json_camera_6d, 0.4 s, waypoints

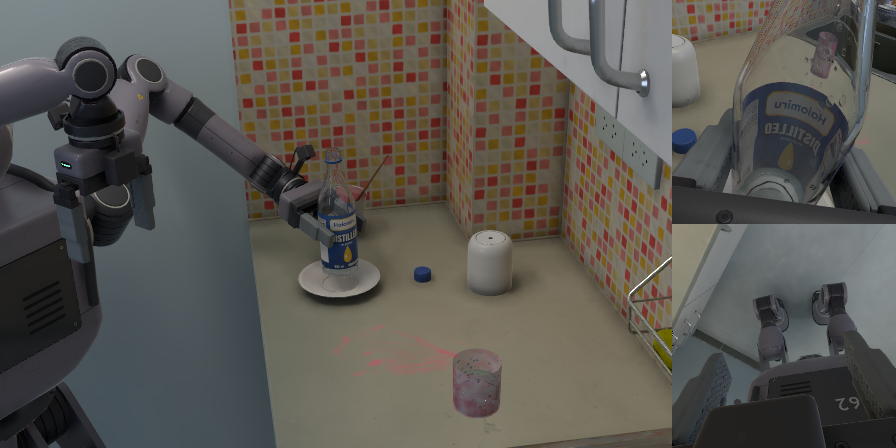R -272 12 1210, 4 90 43, -61 37 -70, 94. L 13 11 1754, 68 50 -53, -72 34 -60, 68. Camera 889, -4 -90 -43
{"right": {"position": [-0.272, 0.012, 1.210], "rotation": [0.794, 0.232, -0.562, -0.606, 0.369, -0.704], "gripper": 0.094}, "left": {"position": [0.013, 0.011, 1.754], "rotation": [0.122, -0.795, -0.594, -0.723, 0.338, -0.602], "gripper": 0.068}}

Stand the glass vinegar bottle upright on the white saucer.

{"right": {"position": [-0.272, 0.012, 1.210], "rotation": [0.794, 0.231, -0.562, -0.606, 0.370, -0.704], "gripper": 0.094}, "left": {"position": [0.013, 0.014, 1.755], "rotation": [0.122, -0.795, -0.594, -0.723, 0.339, -0.602], "gripper": 0.058}}
